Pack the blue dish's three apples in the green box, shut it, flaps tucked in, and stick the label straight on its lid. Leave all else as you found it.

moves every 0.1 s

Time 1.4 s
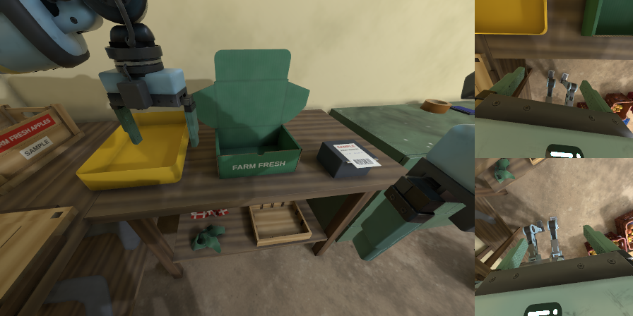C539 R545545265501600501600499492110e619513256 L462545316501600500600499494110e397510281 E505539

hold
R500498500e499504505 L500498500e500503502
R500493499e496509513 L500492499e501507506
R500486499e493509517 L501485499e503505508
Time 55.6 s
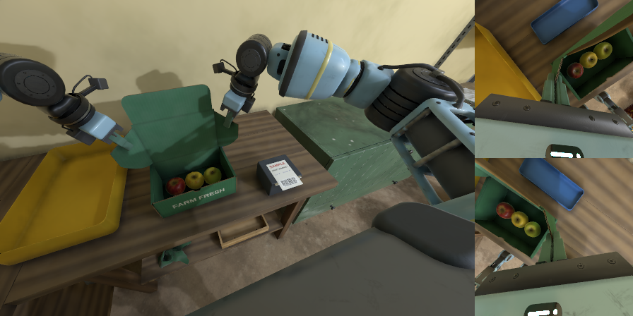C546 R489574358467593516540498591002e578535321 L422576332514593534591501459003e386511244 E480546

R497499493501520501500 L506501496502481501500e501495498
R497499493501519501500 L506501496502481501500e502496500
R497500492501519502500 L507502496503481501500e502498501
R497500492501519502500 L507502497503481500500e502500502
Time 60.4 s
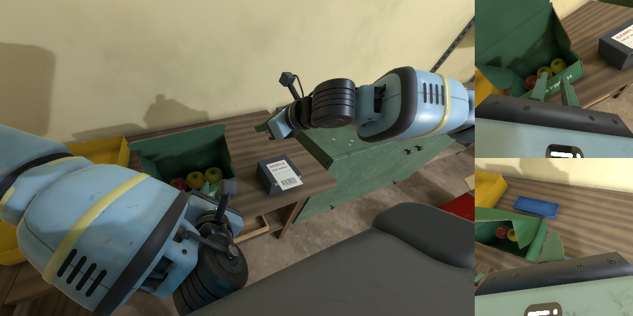C546 R513571349444564553564493576000e618538301 L483586305486548587582555483027e427520273 E480546

R503512515498481500500 L513487506492512510500e500475491
R498514514498482499500 L511485507492512509500e496474489
R494514514499482499500 L507482508492513509500e488477487
R490514515499481498500 L504480508492514509500e483478485
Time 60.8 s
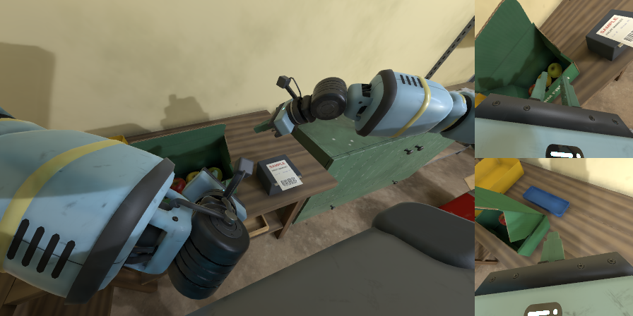C546 R512577356433565534541495591000e619539301 L487579308495556582568562461027e425510268 E480546

R486515515499481497500 L500477510493515508500
R483516515499482497500 L496476511493515508500
R481517515499482497500 L491473513492515507500
R479517515498482497500 L488470514493515506500
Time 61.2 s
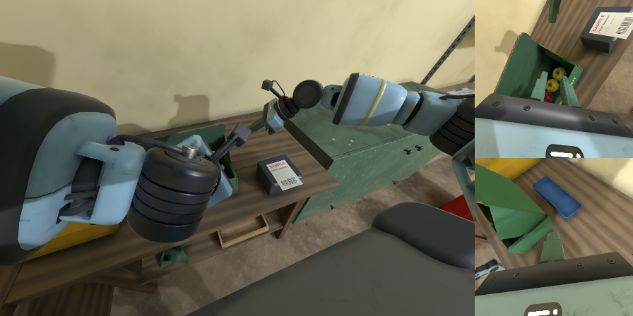C546 R504584362429569513515496599000e608542309 L485567313507565576550563441027e415501260 E480546

R477517515498482496500 L483467516493516505500e462497477
R475517515499482496500 L479467516493516504500e462503478
R473518515500482496500 L477470515494514502500
R472518515500482496500 L481475512496511502500
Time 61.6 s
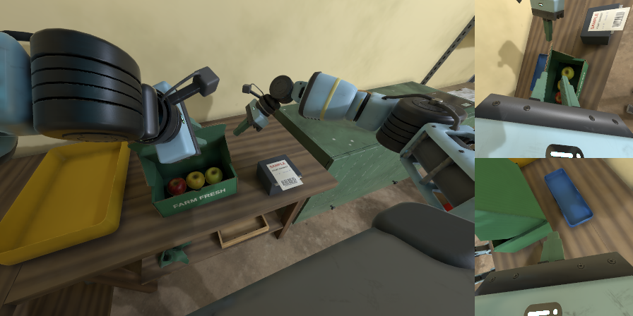C546 R493591369432573493487498599000e590548318 L477553320519572567533559427027e400500250 E480546

R472520513499484496500 L490486507498506501500
R472521511499486496500 L497496503
R474524503500490497500e449507505
R476527495501494498500
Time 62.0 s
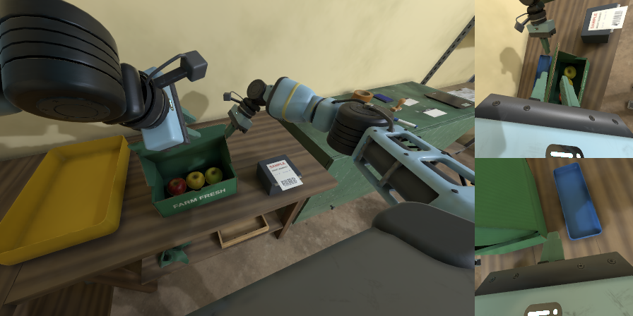C546 R482599371438576479469500595000e564552322 L475551321521573566531559425027e398500248 E480546

R485522489 L500500499
R495513486
R502504491
hold
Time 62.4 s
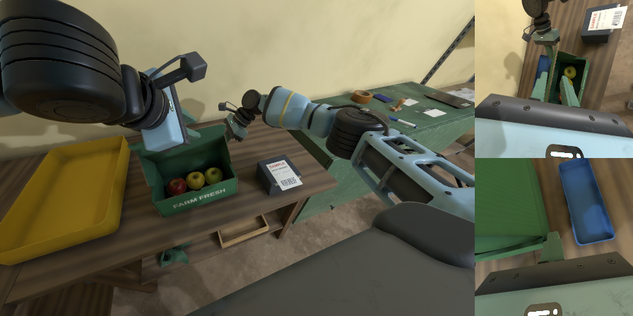C546 R478606367439577479467500594000e564555322 L475551321521572566531559425027e397501248 E480546

R500500499
hold
L500501500500500500495
L503507506501500501500
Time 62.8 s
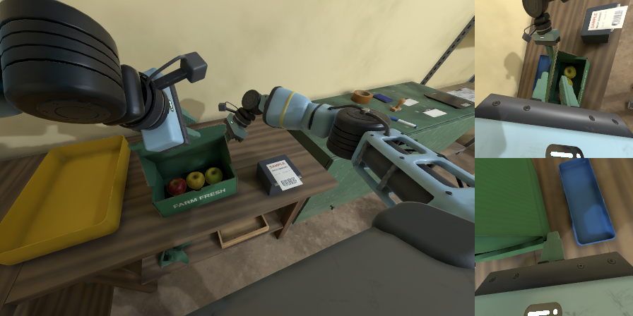C546 R478606366439577479467500595000e565555322 L475552321521572566531559425024e398501248 E480546

L506515513501500501495
L507519517501500500497
L505517517501500500495
L503513512
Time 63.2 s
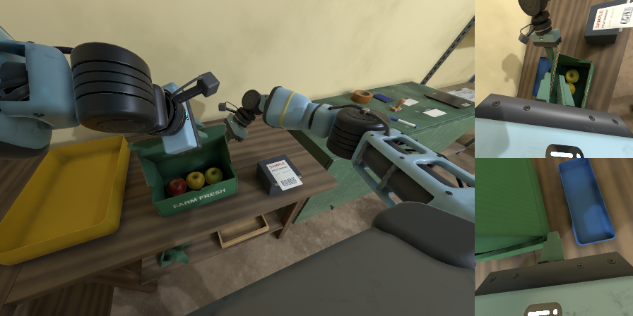C546 R478606366439577479467500595000e565555322 L477559328520572567530560426014e401505253 E480546

L503509508500500500496
L502505504
hold
L500500500
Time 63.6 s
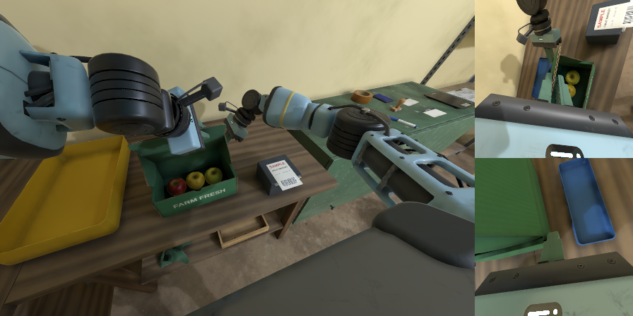C546 R478606366439577479467500595000e565555322 L478561330520572567530560426010e402506255 E480546

L500500500500500500497
hold
L500500500500500500497
hold
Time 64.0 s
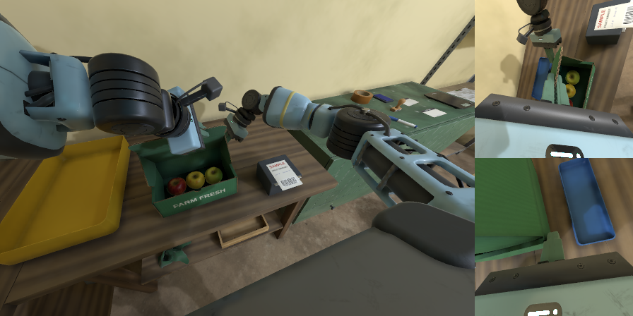C546 R478606366439577479467500595000e565555322 L478561330520572567530560426003e402506256 E480546

L500501499502500501500
L500502499507500503500e503496499
L501504498512501506500
L501505497516501507505
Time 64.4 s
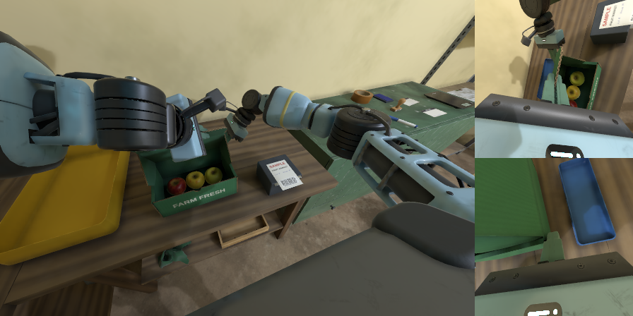C546 R478605366439577479467500595000e565555322 L478562329517564575527571434002e403505255 E480546

L501505497517500508500
L501505498517500508500
L502505498518500508500
L502505498518501508500
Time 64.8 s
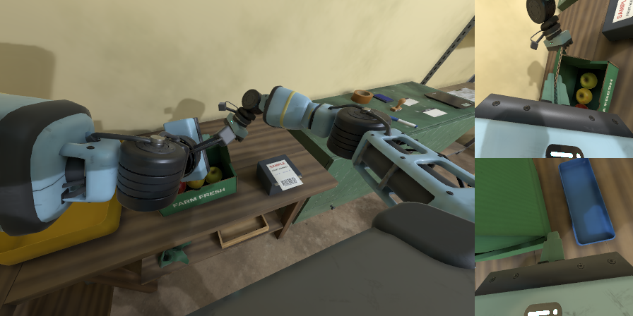C546 R478605366439577479467500595000e565555322 L479564327511544589519587454003e405509259 E480546

L501505499518501508500e511511512
L501505499519500508500e512511513
L501505499519500507500e515515514
L501506499518500507500e513515513
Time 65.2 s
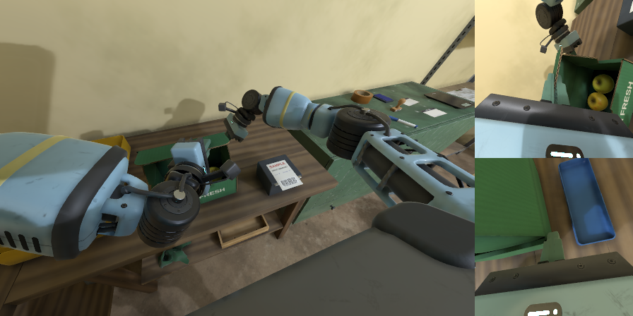C546 R478606366439577479467500595000e565555322 L479567327508524597510596476003e409515264 E480546

L501505500518500508500e515514513
L501505501518500508500
L500505501518500507500
L500507501518500507500e509526512
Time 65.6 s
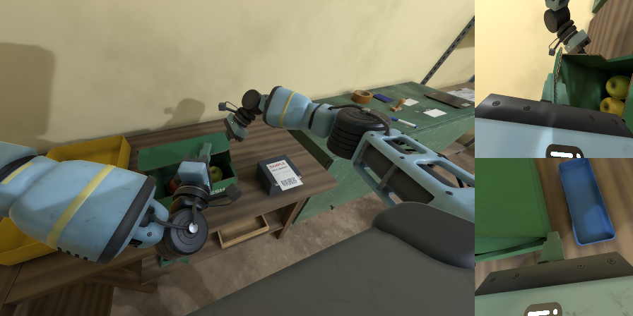C546 R478606366439577479467500595000e565555322 L479570327507496600499600504003e415523270 E480546

Re500500500 L500506502518500508500e505531509
L500506502518500508500e502533507
L500506502517500507500e502531505
L500505501515500506500e500527503
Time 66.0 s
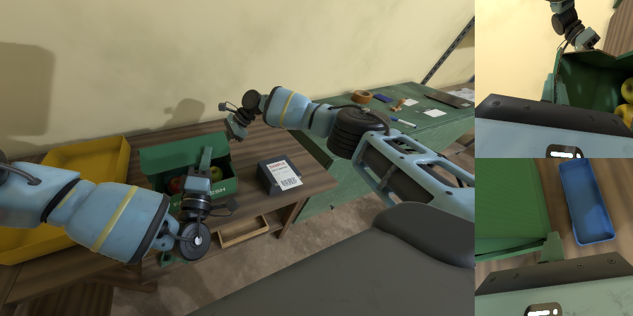C546 R478606366439577479467500595000e565555322 L479573328509472596489595529003e416536273 E480546

L500506501510500504540e496526500
L499511502499500500540e491522497
L499517502490500497540e485520494
L499520501485500495536e482521492
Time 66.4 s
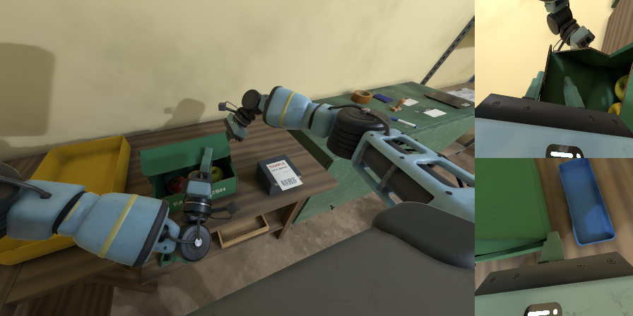C546 R478606366439577479467500595000e565555322 L478578329508476597490596525046e412546272 E480546

L500518500483500494500e484516492
L500513499483499493500
L501509498482499493500
L500508498482500494500
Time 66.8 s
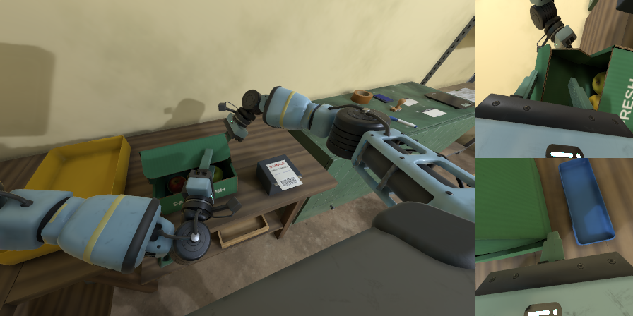C546 R478606367439577479467499595000e565555322 L479583328507500600500600500061e407550269 E480546

L501507497482500494500
L501507497482500493500e493490497
L501507496482500493500
L501506496482500493500
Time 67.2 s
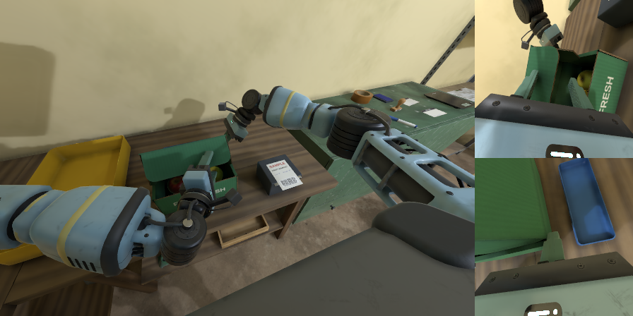C546 R478605366439577479467500595000e565555322 L480585325509523597510597476061e404546267 E480546

L501506496482499493500
L501507496482499493500
L501508495482500494500e493490496
L501508495482500494500e496488497
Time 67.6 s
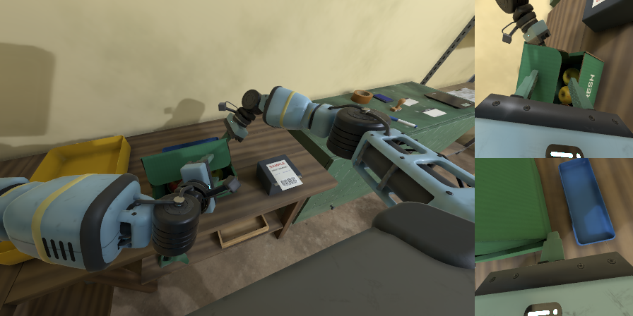C546 R478606366439577479467500595000e565555322 L481587323512546588519586453060e401544266 E480546

L501508495481499493500e496490497
L501509495481499493500e496493497
L501510495482500493500
L501516495482500493500
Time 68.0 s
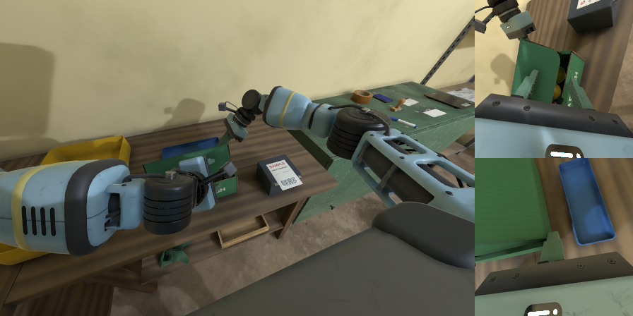C546 R478606366439577479467499595000e565555322 L482590320518565574527569433060e399541264 E480546

L501523495484499494500
L501531495489499496500
L500531497494499498500
L499520500
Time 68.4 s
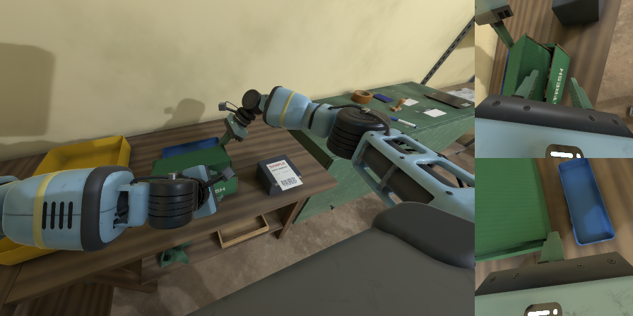C546 R478606367439577480468499595000e565555322 L483601317522573565530558425060e398546264 E480546

L499508502498499500500
hold
hold
hold
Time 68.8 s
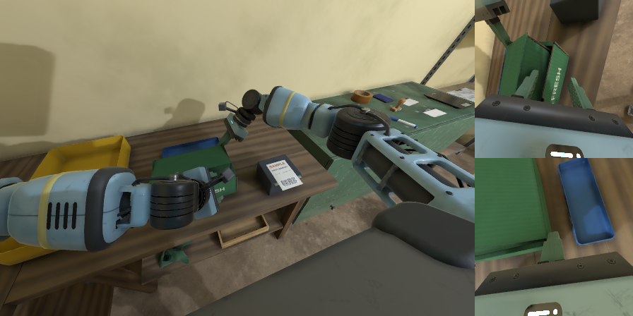C546 R478606367439577480468499595000e565555322 L483602317521573564531557424060e398547264 E480546

hold
hold
R508488508500500500500 L503488492e501488501
R517476515501501501500 L506473483e501479501
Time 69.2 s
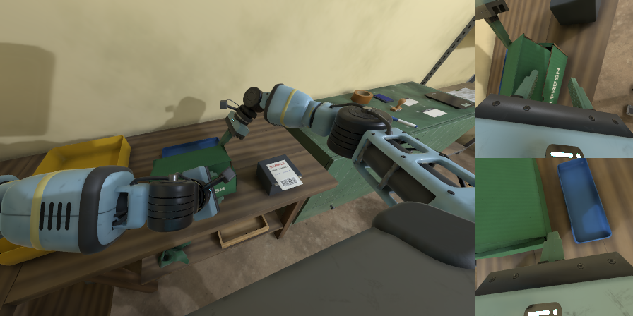C546 R480602369439576480468499595000e565554322 L484598315521573564531557424060e398546264 E480546

R523474511506504503500 L505463486e501474500
R525481500510505504500 L502459494499500500500e501472498
R525485492513507505500 L495463502496498499500e495474494
R522489488515508506500 L486474509490494497500
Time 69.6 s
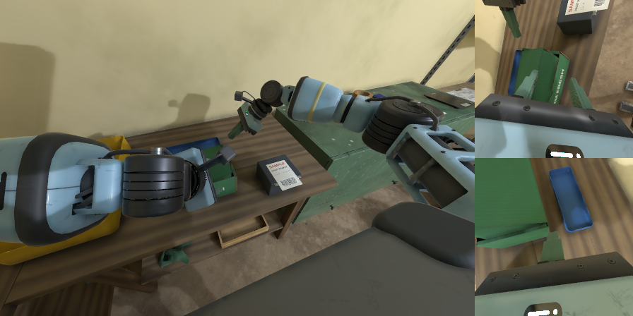C546 R491595369433574498477482596000e583550320 L483583313521576562533554422060e397535263 E480546

R521493485515509506500 L479486513486492495460
R521493485515509506500 L477493515485491494460
R522493485516508506500 L477497515485491494460
R522493485516508506500 L478499515485491494460
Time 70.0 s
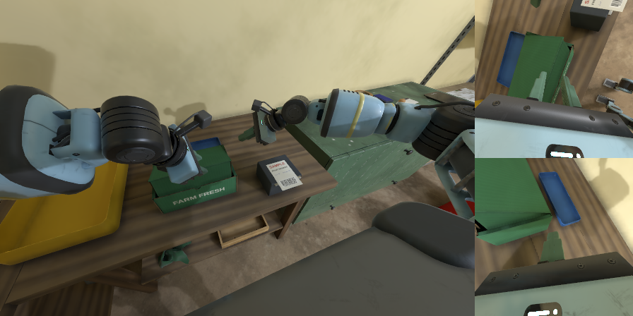C546 R500592363428565524493458591000e605547312 L473580320521586546548532418023e394533260 E480546

R521493486515507506536 L479499514486491494470
R520494487515507505500 L480499513486492495500
R519495488514507504500 L481500513487492495500
R521495489514507504500e525517476 L482502512487492495500
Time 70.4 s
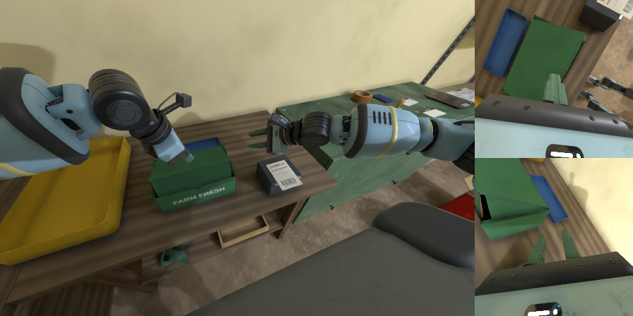C546 R509590357427552545506440580036e618548302 L464579325524592530560511420000e393534260 E480546

R523494491515507504500e524521474 L482506511488493496500
R525495493516507503500e522519473 L488516506492495497500e501507502
R525494494516507503500 L496527500496497499500
R526494495517508502500 L500534496499499500500
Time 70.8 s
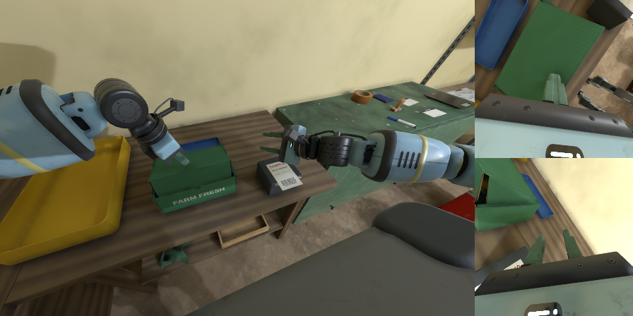C546 R520587354430535563518424563036e628555290 L460588327526594522565500424000e393538260 E480546

R528495496518508501500 L501536495
R529496494517505500500 L501532496
R529499489516502498500 L501526497
R528501484515499496500 L501520498
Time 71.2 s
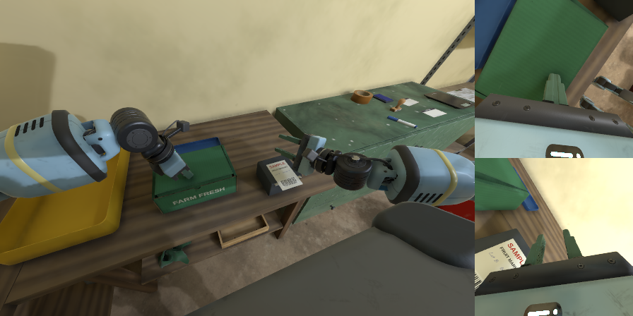C546 R533586350435519574521411541036e635553280 L461600325526594522565500424000e392545260 E480546

R525503477513495495500 L500515498e500504500
R524506472511493495500 L500512499
R523507467509491494500 L500508499
R522509463508489493500e506467480
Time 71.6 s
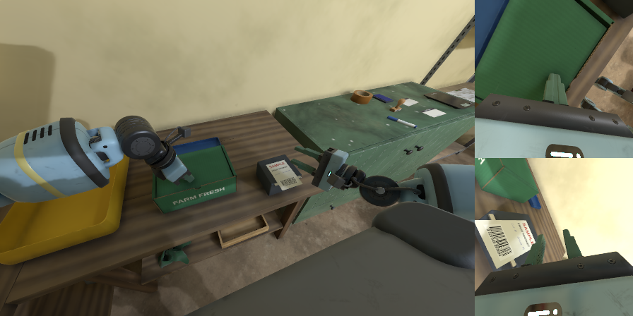C546 R544589338429513569510404528036e640543270 L461603325526594523565500424000e392547260 E480546

R520511460507487492500
R519516457505485492500
R519520457505486492500
R514527467503490494500 L500506500
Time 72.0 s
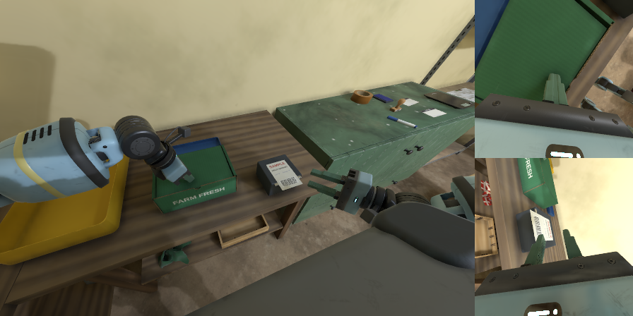C546 R552596320419516556494402520036e641529264 L461603325526594523565500424000e392547260 E480546

R507531481501495497500
R502522493
hold
hold
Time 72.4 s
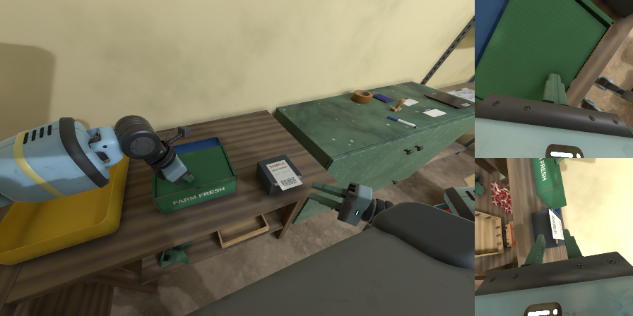C546 R553603316417517554493402520036e641533266 L461603325526594523565500424000e392546260 E480546

hold
R500500501
hold
R500500502
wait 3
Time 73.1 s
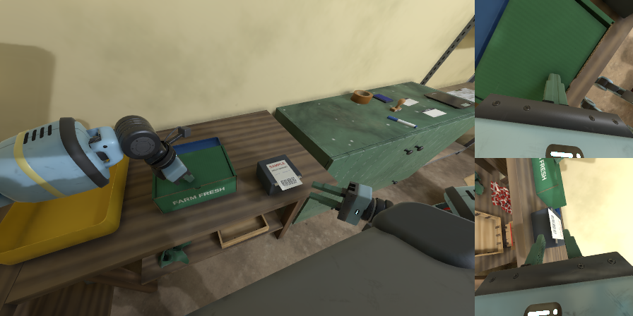C546 R553603317417517554493402520036e641532266 L461603325526594523565500424000e392547260 E480546

R487502509 L493491502
R475503517 L484477504
R473504518 L471472509
R478504514 L459480512
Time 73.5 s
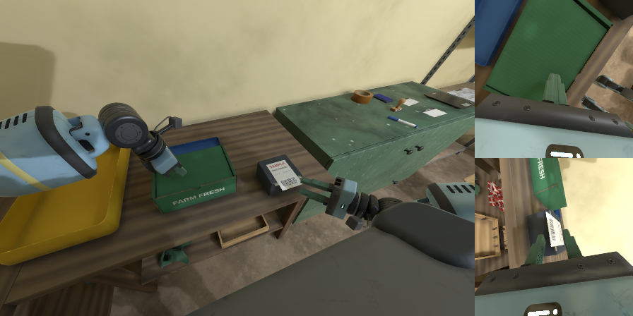C546 R545604322417517554493402520036e641540269 L454595327526594522565500424000e390543257 E480546

R487502508 L453485513e486493487
R496501503500500500464 L453487513500501500500
L459488511
R501498499 L468491509
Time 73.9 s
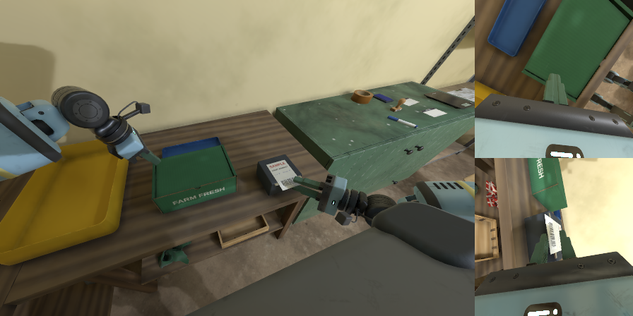C546 R542605324417517553493402520023e640544270 L437590331526594522564500423000e385541252 E480546

R501489498 L482495505
R501478498 L494499502
R501469496
R501463496
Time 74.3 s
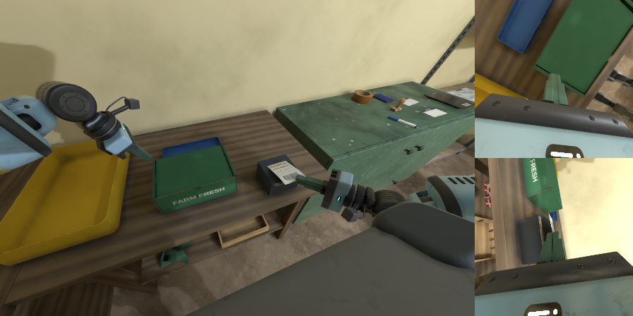C546 R543596323417517554493402520000e641536267 L430588333526594522564500423000e384541252 E480546

R501466498
R501474499 L500500500
R500485499e501492491
hold
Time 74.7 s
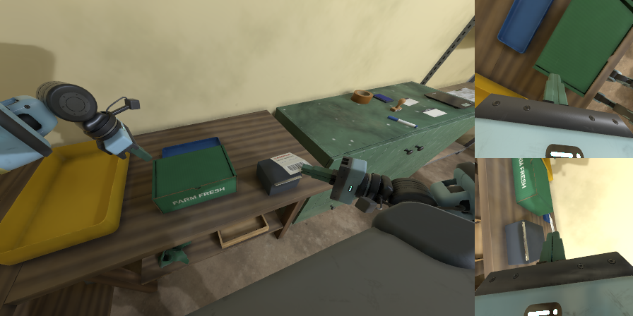C546 R543585322417517553492402520000e642528262 L430588333526594522564500423000e384541252 E480546

hold
hold
R500500500
hold
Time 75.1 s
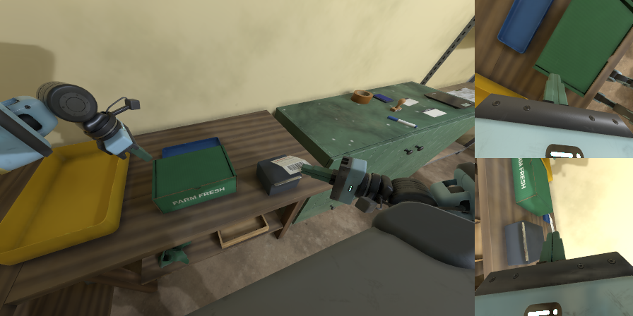C546 R543585322417517553493402520000e642528262 L430588333526594522564500423000e384541252 E480546

hold
R500500499
hold
hold
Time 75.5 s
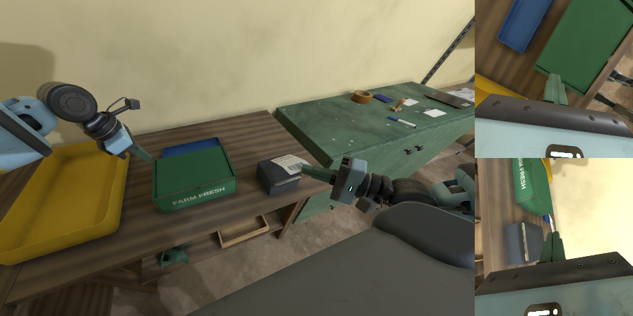C546 R543585322417517553493402520000e642528262 L430588333526594522564500423000e384541252 E480546

hold
R483500503501500506500
R464501507501499511500
R453501509500499511500
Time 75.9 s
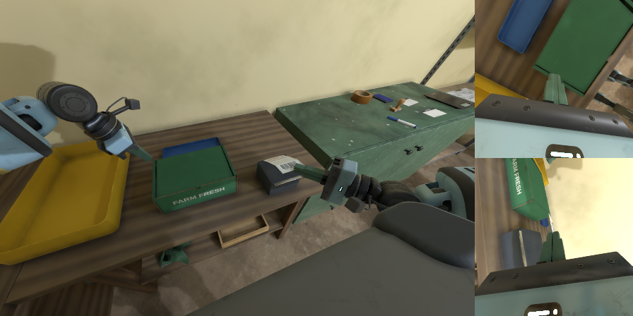C546 R535585323416510553501402519000e641537267 L430588333526594522564501423000e384541252 E480546

R450500508500500509500
R448499507500500506500
R448498507500500503500
R449498508
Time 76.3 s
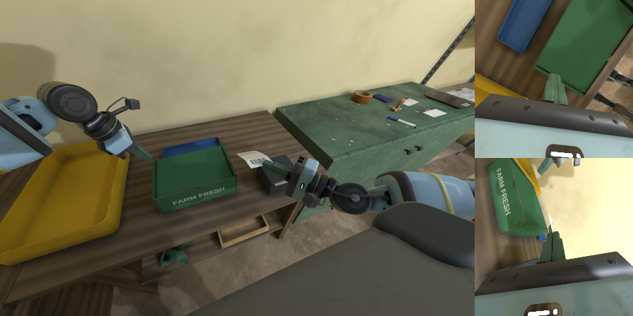C546 R513584326415502552510402520000e633561281 L430588333526594522564501423000e384541252 E480546

R448498508500501499500e463534538
R448498507500501497500
R449497506500501496500
R449497507499501495500
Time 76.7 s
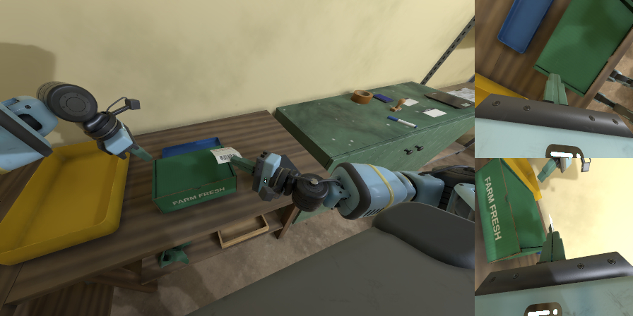C546 R491583329415505553507402519000e615574297 L430588333526594522564501423000e384541252 E480546

R449497507499501494500
R449497506500501493500e446498534
R452500505500501492500
R465510500499500493500
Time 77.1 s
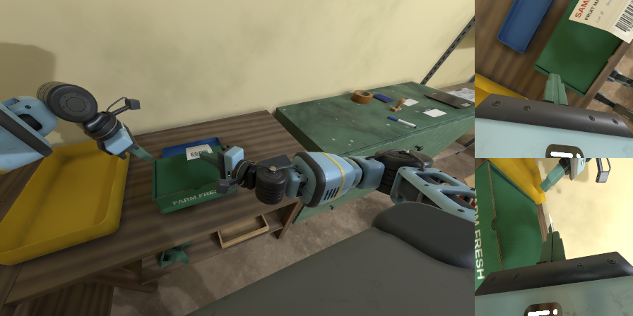C546 R469582331417513554497402519000e592574311 L430588333526594522564500423000e384541252 E480546

R479522494498500496500
R494526492497501497500
R501526491495500498500
R503521492494500498500
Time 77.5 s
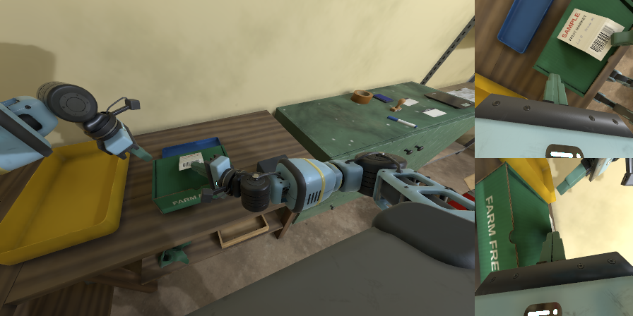C546 R464592328418520553491403524000e586579311 L430588333526594522564500423000e384541252 E480546

R502516495494500498500
R501508497
hold
hold
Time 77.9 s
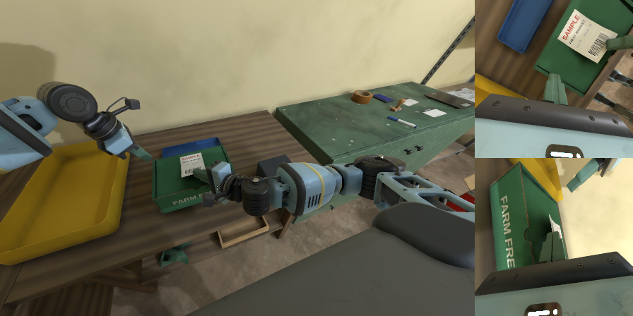C546 R464597327418525552490405529000e586580311 L430588333526594522564500423000e384541252 E480546

hold
L517505508
L536511517
L548514523e534503530
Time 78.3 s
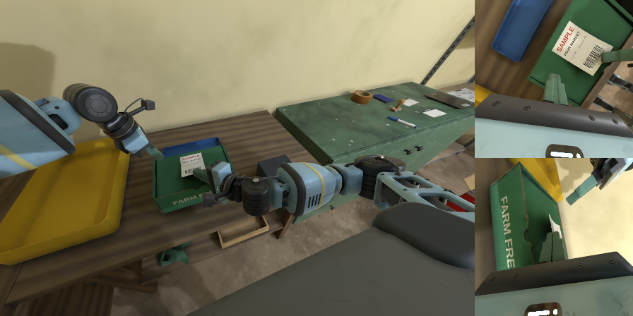C546 R464596327418525552490405529000e586580311 L437590337526594522564500423000e389543257 E480546

L548514524e537503529
L543516521e535506524
R499499500500500500515 L535519517
R500497500 L520520510
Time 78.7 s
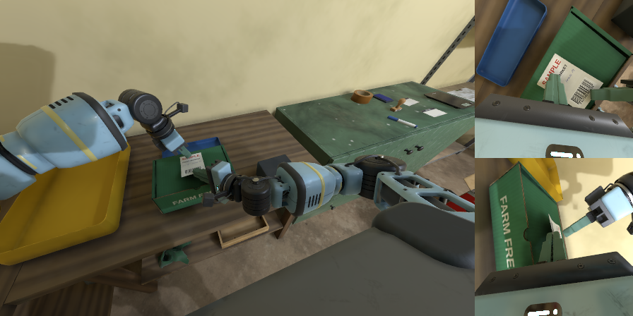C546 R464596327418525552490405529009e586580311 L457598347526594522564500423000e404545267 E480546

R501494498 L507520503
R504491489e502493502 L500512500
R508489480498500500500
R521485480494499498500 L499506500
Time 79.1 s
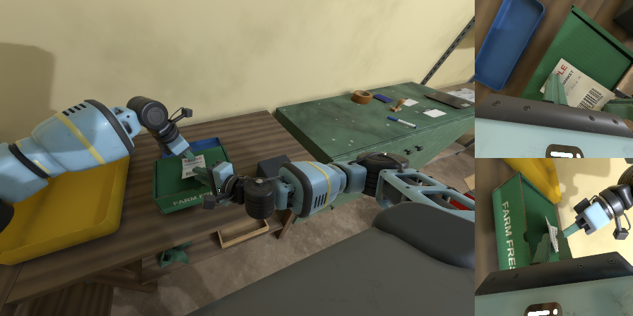C546 R466593324419525553490405530015e587578312 L458602347527594522564500423000e406548268 E480546

R534482486490499497500
R537481492489500497500
R531485498490500497500 L498504501
R517492502494500498500 L500496497
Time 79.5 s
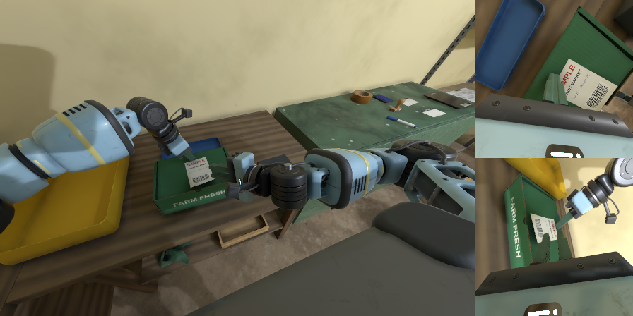C546 R481586320420537548485411544015e600568311 L457602347526594522564500423000e405548269 E480546

R506498502 L502489492
L505491482
L507500475
L506510483e491501495
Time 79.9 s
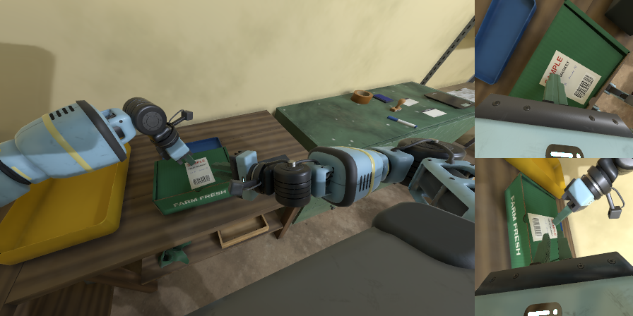C546 R482586320420538547485412544015e602566310 L460600340526594522564500423000e401546266 E480546

L502514494
L501510499
L500505499
L501497496
